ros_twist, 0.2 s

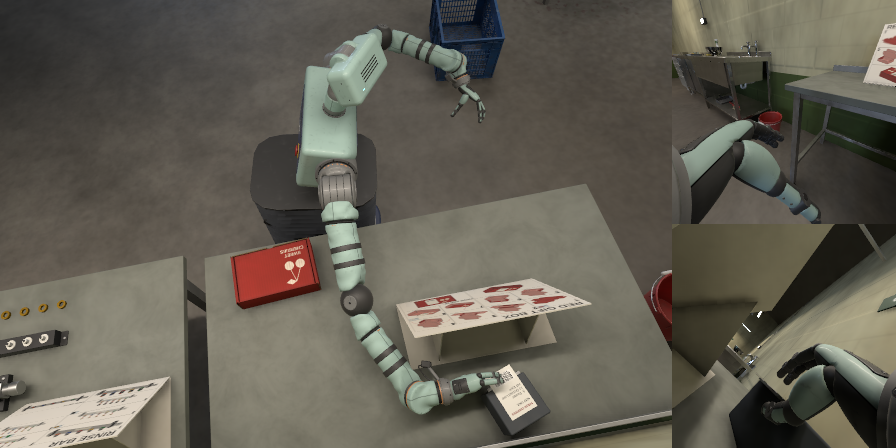R 484 -720 880, 83 12 -55, 54 7 84, 35, tips 13 15 104, 18 63 105, 4 63 105. L 544 197 809, -23 -66 -71, -94 33 0, 81, tips 13 10 103, 18 -89 104, 3 -90 105. Base. Camera 189 -842 2096, -9 43 -90, 100 1 -9

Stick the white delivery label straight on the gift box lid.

right_twist: {linear: {x: 0.015, y: -0.010, z: -0.007}, angular: {x: 0.00, y: 0.00, z: 0.00}}
right_gripper: {position: 0.029}
right_thumb: {thumb_x: -0.001, thumb_y: 0.019, thumb_z: 0.000}
right_index: {index_x: 0.000, index_y: -0.018, index_z: 0.000}
right_middle: {middle_x: 0.000, middle_y: -0.019, middle_z: 0.000}
left_twist: {linear: {x: 0.000, y: 0.000, z: 0.000}, angular: {x: 0.00, y: 0.00, z: 0.00}}
left_gripper: {position: 0.081}
left_thumb: {thumb_x: 0.000, thumb_y: 0.000, thumb_z: 0.000}
left_index: {index_x: 0.000, index_y: 0.000, index_z: 0.000}
left_middle: {middle_x: 0.000, middle_y: 0.000, middle_z: 0.000}
cmd_vel: {linear: {x: 0.000, y: 0.000}, angular: {z: 0.00}}
